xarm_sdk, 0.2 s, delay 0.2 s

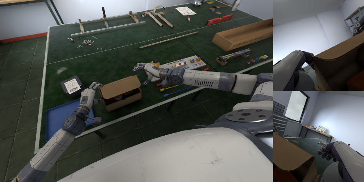R 528 -213 933, 35 55 -76, 77 30 57, 85, tips 15 -4 124, 21 97 125, 4 95 125, -12 96 121, -27 95 107. L 524 31 903, 56 -50 -66, -65 23 -72, 62, tips 15 -9 124, 24 -87 125, 6 -85 125, -10 -40 66, -21 -39 59. Base. Camera 117 -27 1425, 53 -22 -82, -38 -93 0
right.set_servo_cartesian([527.9, -213.0, 932.9, 143.2, -18.2, 124.5])
right.set_gripper_position(757)
right.move_thumb(15.5, -4.3, 123.8)
right.move_index(20.9, 97.0, 125.2)
right.move_middle(3.9, 95.3, 125.1)
right.move_ring(-12.1, 96.0, 121.2)
right.move_little(-27.4, 95.1, 106.9)
left.set_servo_cartesian([523.9, 31.3, 903.2, -132.4, -11.2, -121.9])
left.set_gripper_position(551)
left.move_thumb(14.9, -8.6, 124.3)
left.move_index(24.0, -87.2, 125.4)
left.move_middle(6.2, -84.6, 125.3)
left.move_ring(-9.7, -40.2, 66.2)
left.move_little(-21.5, -39.5, 59.2)
base.move(0.0, 0.0, 0.0)

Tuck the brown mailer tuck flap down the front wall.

right.set_servo_cartesian([520.3, -207.9, 964.3, 157.8, -20.0, 117.0])
right.set_gripper_position(737)
right.move_thumb(15.2, -2.3, 123.9)
right.move_index(21.0, 95.5, 125.2)
right.move_middle(4.0, 94.9, 125.0)
right.move_ring(-12.0, 96.2, 121.1)
right.move_little(-27.6, 96.8, 106.7)
left.set_servo_cartesian([523.7, 32.1, 902.5, -132.4, -11.2, -121.8])
left.set_gripper_position(535)
left.move_thumb(15.7, -8.3, 124.3)
left.move_index(23.0, -82.2, 124.4)
left.move_middle(6.1, -84.6, 125.3)
left.move_ring(-9.7, -40.3, 66.3)
left.move_little(-21.3, -39.3, 58.7)
